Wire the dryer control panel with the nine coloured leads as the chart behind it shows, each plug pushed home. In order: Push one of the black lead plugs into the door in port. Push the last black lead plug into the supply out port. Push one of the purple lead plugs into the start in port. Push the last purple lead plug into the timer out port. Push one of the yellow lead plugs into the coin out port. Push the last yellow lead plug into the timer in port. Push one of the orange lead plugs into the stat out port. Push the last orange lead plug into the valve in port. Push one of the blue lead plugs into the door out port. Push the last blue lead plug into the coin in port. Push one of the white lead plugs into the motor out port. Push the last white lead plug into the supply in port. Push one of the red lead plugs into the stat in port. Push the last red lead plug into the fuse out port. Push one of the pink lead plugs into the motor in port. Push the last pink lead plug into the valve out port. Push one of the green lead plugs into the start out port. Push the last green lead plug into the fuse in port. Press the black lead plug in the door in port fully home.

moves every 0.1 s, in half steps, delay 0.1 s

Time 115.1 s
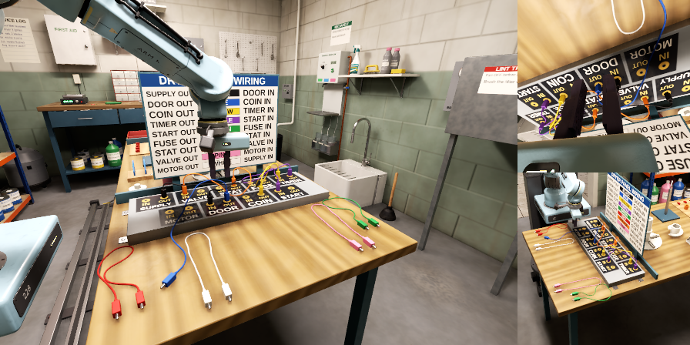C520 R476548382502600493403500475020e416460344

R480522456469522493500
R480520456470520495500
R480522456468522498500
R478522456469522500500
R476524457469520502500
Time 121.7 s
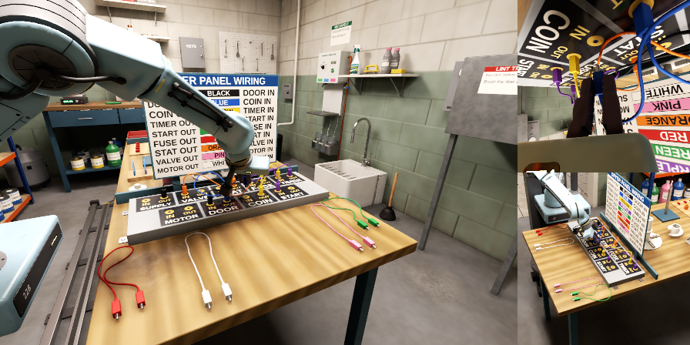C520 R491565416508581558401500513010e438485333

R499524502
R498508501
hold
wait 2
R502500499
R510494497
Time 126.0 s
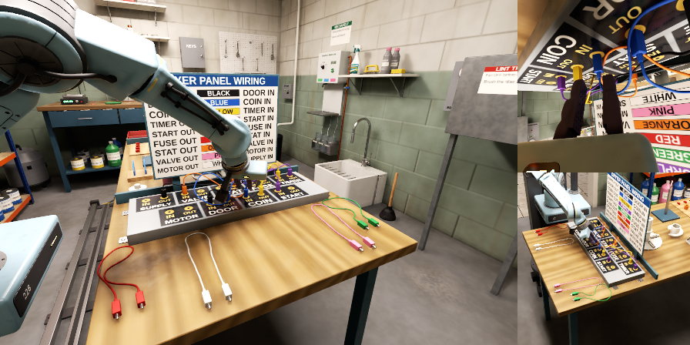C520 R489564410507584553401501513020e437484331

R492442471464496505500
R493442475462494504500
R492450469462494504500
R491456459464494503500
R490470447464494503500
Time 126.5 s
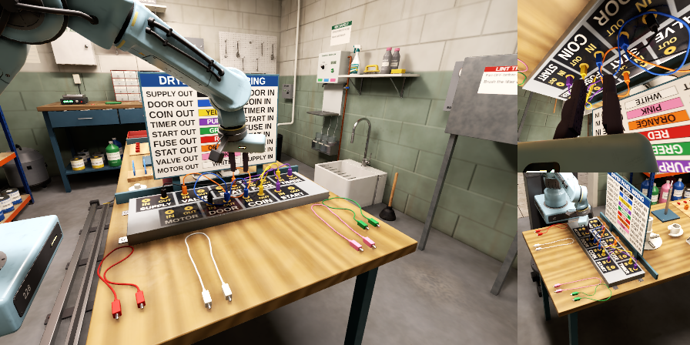C520 R486548401503597522400501509020e426470342

R487484441464494503500
R486498438463492501500
R485508436463490501500
R485514436463490501500e492494510
R485516436463490501500
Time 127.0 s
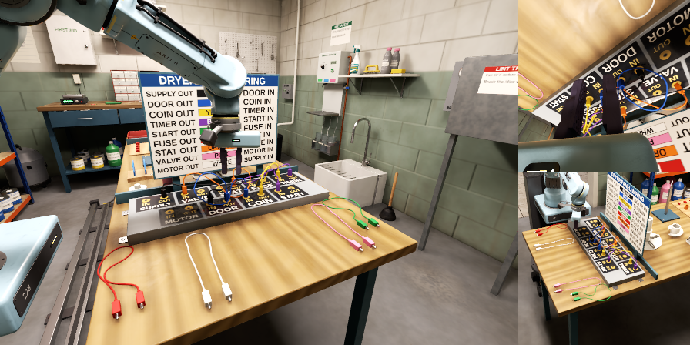C520 R482546385500599489400501502020e421464348

R485520434465488499500
R485520436465486499500
R485522436465486499500
R487524433466486496500
R486524431468484496500
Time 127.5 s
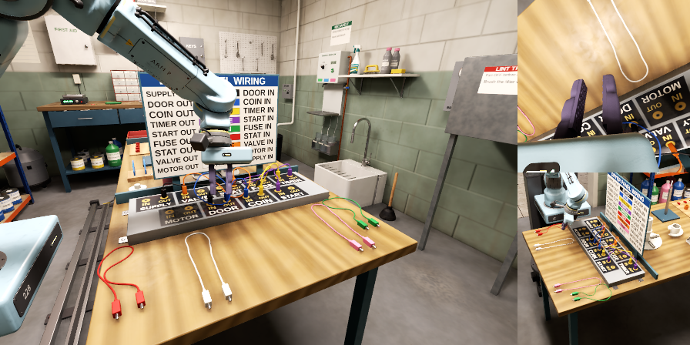C520 R478552366505590457400500490020e418463351

R486524431468482496500
R486528431467482494500
R486532431469482493500
R489538433473480492500
R492544436475480492500e517514502
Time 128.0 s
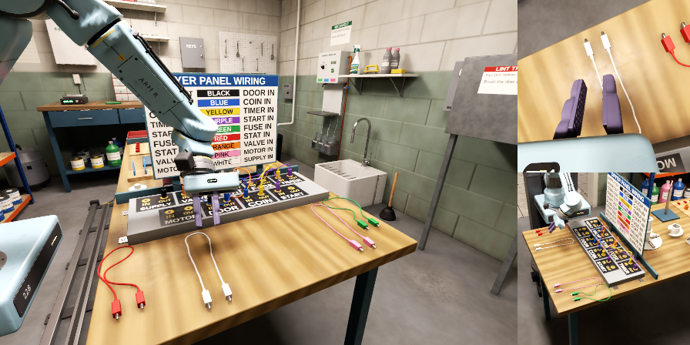C520 R475559347518573434404500474020e417462354

R494550446478480493500
R498552459482482494500
R499550471488486495500
R502544483493492496500
R504532491
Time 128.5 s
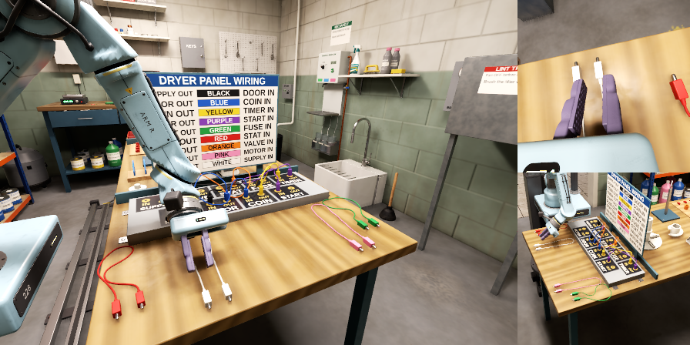C520 R474573335533560427409500459020e424469356

hold
hold
hold
hold
R508514490
R515528479
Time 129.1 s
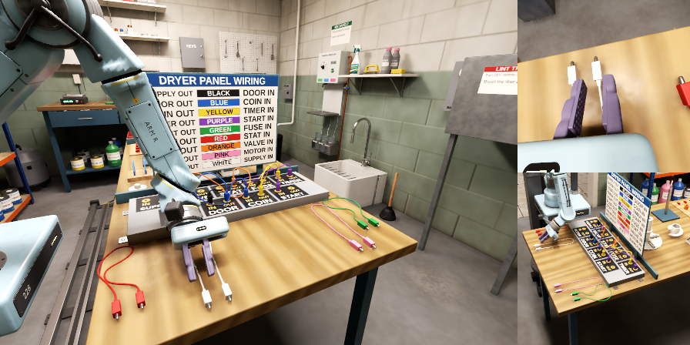C520 R474576334534559427409500458020e427472357

R515530478
R510522483
R506512490
hold
hold
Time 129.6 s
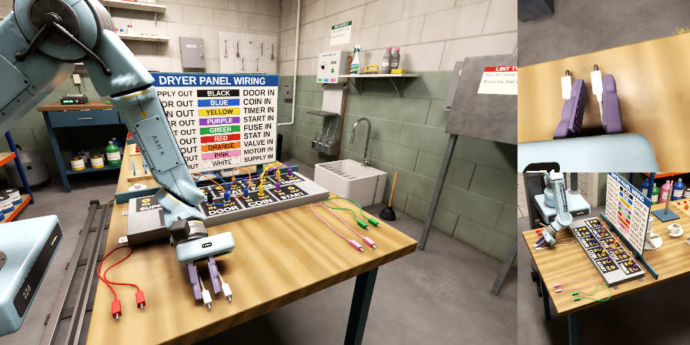C520 R477582330534559427409500458020e432477355

hold
hold
R500500500500500500479
hold
hold
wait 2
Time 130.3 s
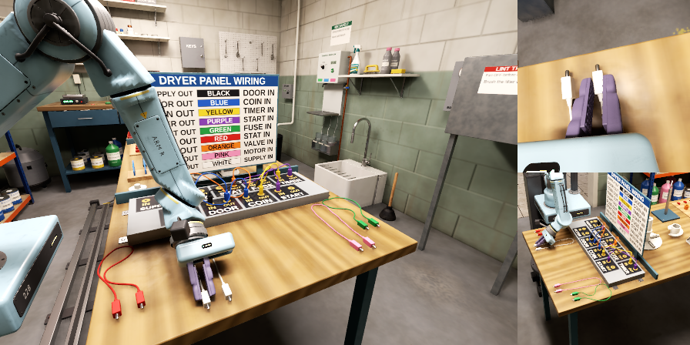C520 R477582330534559427409500458011e432477355

hold
R500494500502500501500
R498484501510500506500
R499474502519500510500
R499464502528502511500
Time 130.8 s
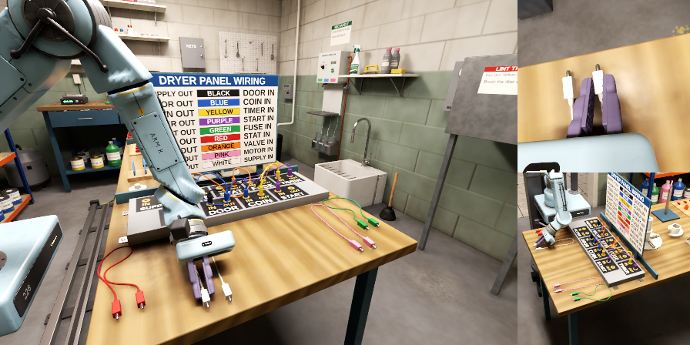C520 R477580330533562429409500458010e430475354

R499466504525500510500
R501482502514500505500
hold
hold
hold
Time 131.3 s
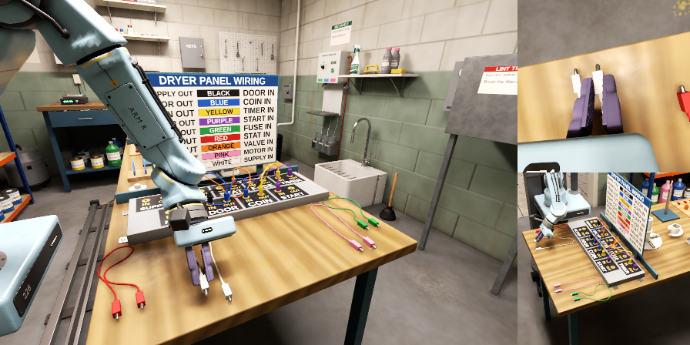C520 R477574331528575439409500459010e424467346

R497478513505492503500
R493456529512486507500e460462480
R485448545519482510500
R484456558522480513500
R480462567525480516500
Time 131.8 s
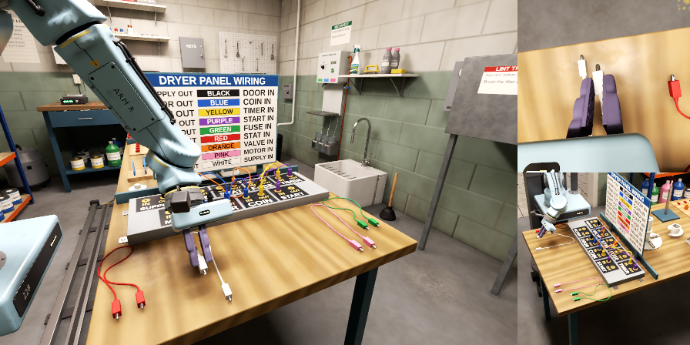C520 R476567336530580448413500450010e416461343

R479468570527480518500
R478472568526482520500
R478476568526482522500
R480482565526484522500
R479486561527486524500
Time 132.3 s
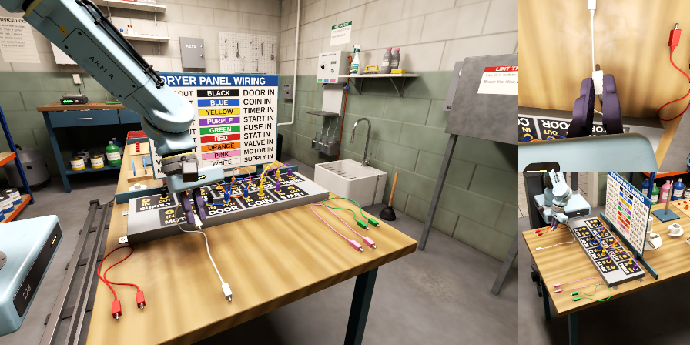C520 R470558355522594474424500435010e408455338

R479488561527488526500
R479490561525490526500e521518468
R477494562525492526500
R477496562526492528500
R476498560524492529500
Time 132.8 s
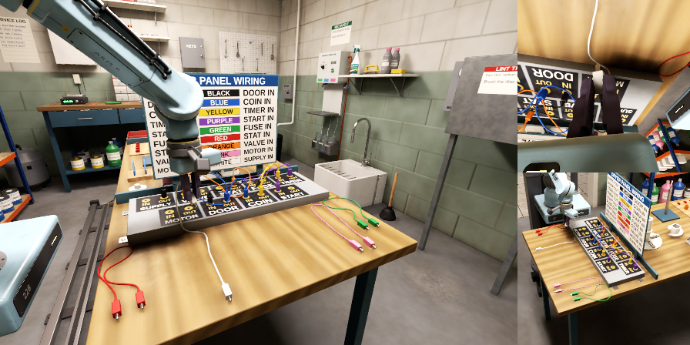C520 R464555372501600500432500427010e411458330

R478502559524492529500
R478506559524494529500
R478510557524496529500
R477518556524496529500
R480528551524496529500
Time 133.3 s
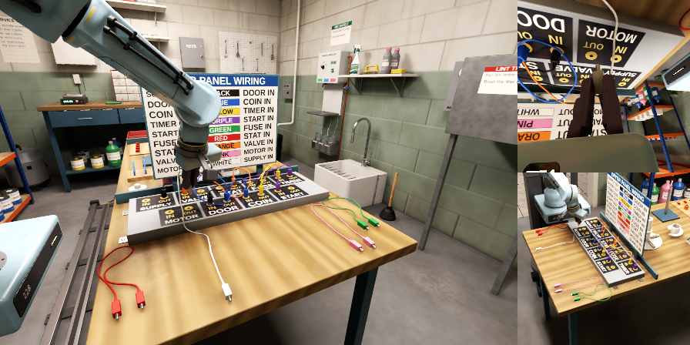C520 R457556389474594521437500422010e423468326

R483538539522498527500
R489546528519500524500
R493546514512500515500
R497540505
R498524501
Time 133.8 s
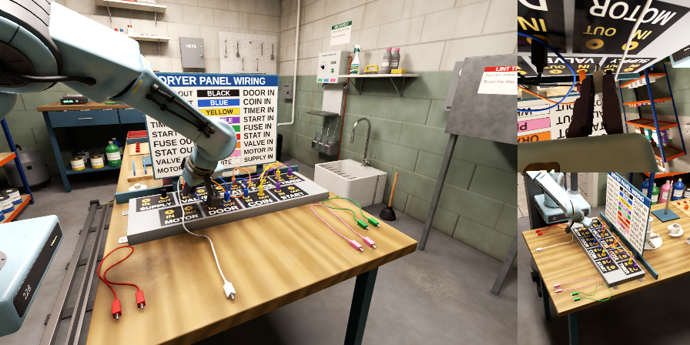C520 R454566398453581536439500421010e436485323

R500508500
hold
hold
R500506500
R500512500
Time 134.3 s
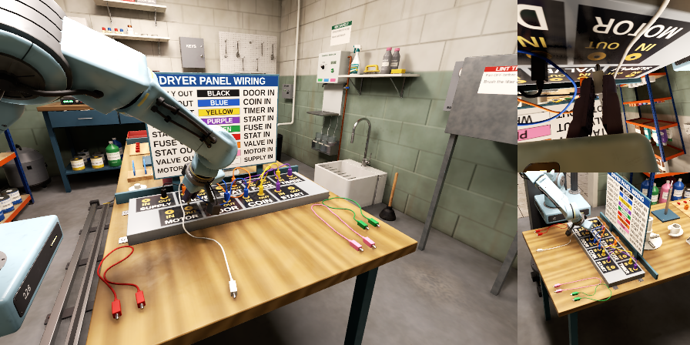C520 R454569398453580537439500421010e437487323

R500514500
R498514501
R498516501
R499522498
R500530500
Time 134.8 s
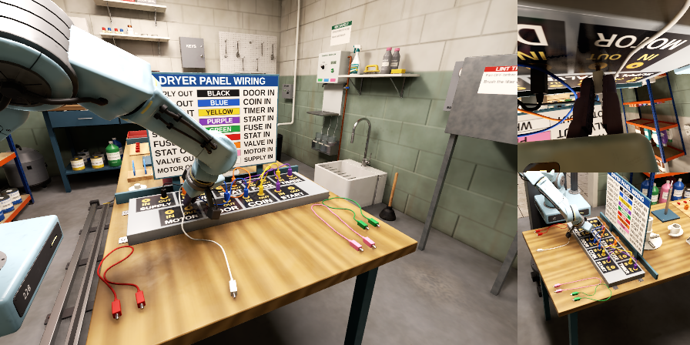C520 R453573398453580537439500421010e439489323

R500536500
R500532500
R500530500
R500516500
R500502500
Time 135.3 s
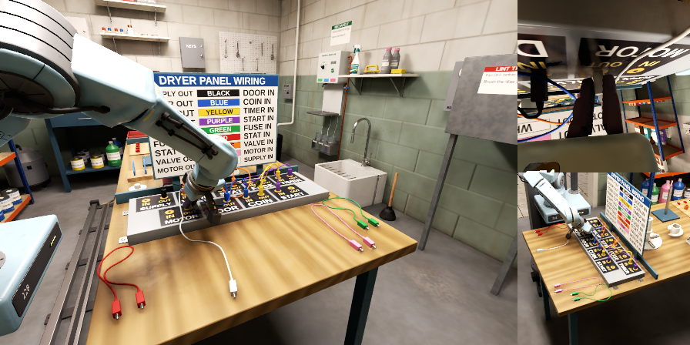C520 R453574398452579538439501421010e440491323

R500498500
hold
hold
R502498499500500500513
hold
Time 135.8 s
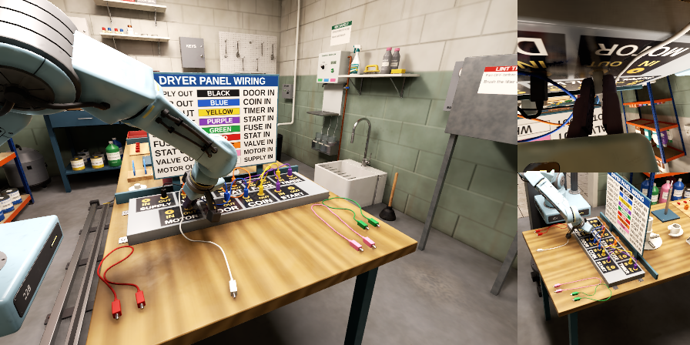C520 R453574398453580537439500421010e439489323

hold
R500500500
R505490495
R511470485
R519454477497502495500
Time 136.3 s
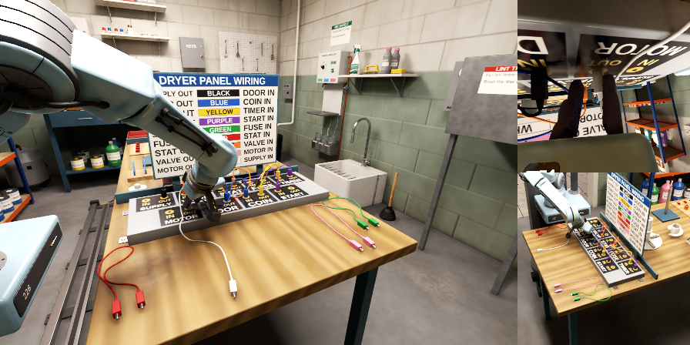C520 R454573398453580537439500421023e439489323

R525444471491504488500
R525440471485508481500
R522440474479512476500
R517442479477512475500
R515442479475512474500
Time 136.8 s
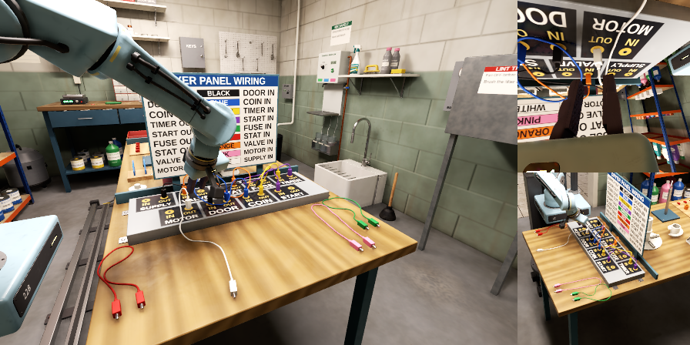C520 R460558390467589530434501425023e428474323

R518448473475512474500
R521458463475512475500
R526476456474512478500
R527494452473512476500
R528508447473512476500
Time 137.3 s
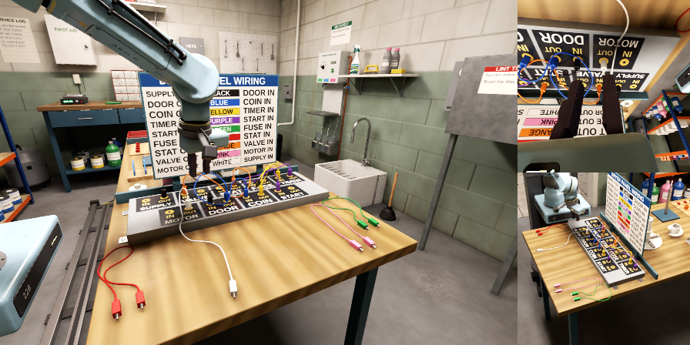C520 R465546382491599510426500433023e413459331

R528514447474512478500
R528520449472512478500
R527524452470512479500e504500524
R525526452470512479500
R525528452470512481500
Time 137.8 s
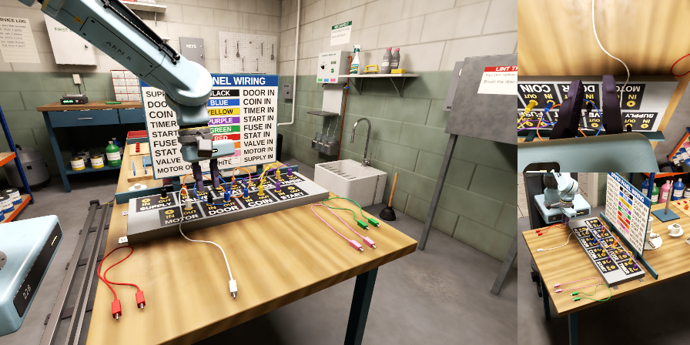C520 R473549368512598483418500443023e410456338

R525528452470512481500
R525530452468512481500
R522532451468512481500
R521534453469512483500
R521538455467512486500
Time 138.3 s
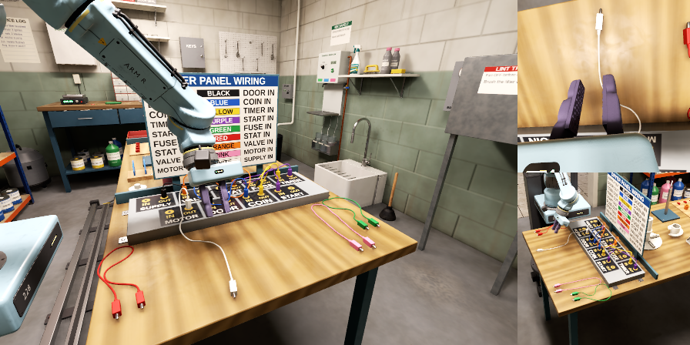C520 R479557354525585454412501453023e415459347

R518542458467512486500
R517546461469512485500
R512550466470512487500
R510550475475510492500e545554532
R507546486484506496500e536546518
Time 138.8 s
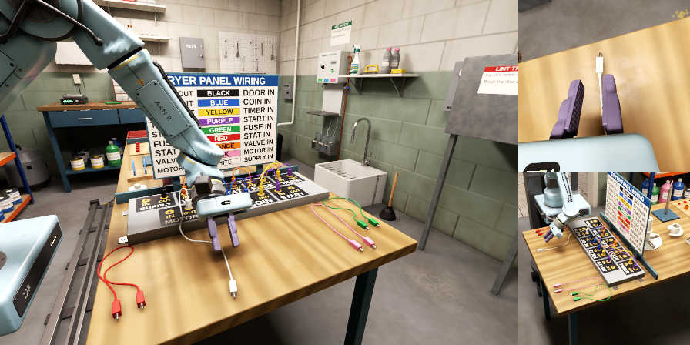C520 R484569343528565429407500464023e426471358

R502532491493502498500
R499516498
hold
R500500500
hold
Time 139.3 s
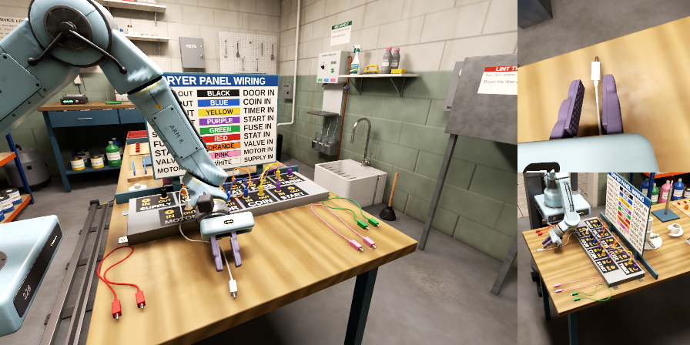C520 R485576341527559424406500466023e431478360

R504506493
R510520483
R512528476
R511526479
R506516484
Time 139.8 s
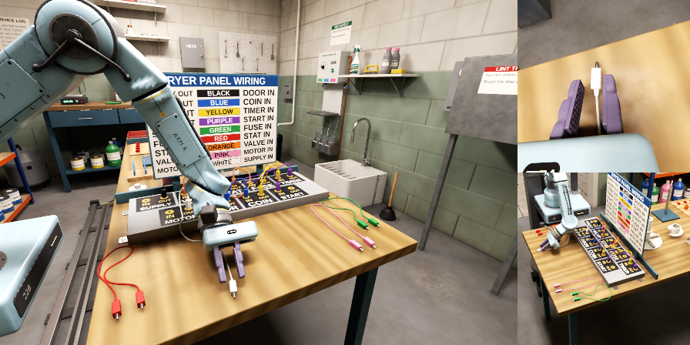C520 R487580337527559424406500466023e434480359

R502508493
hold
hold
hold
R500500500500500500476
hold
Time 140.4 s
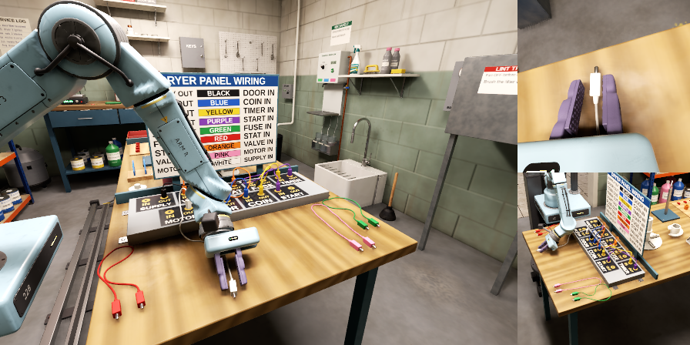C520 R488582335527559424406500466023e435482358

hold
hold
hold
hold
R501494502504502501500
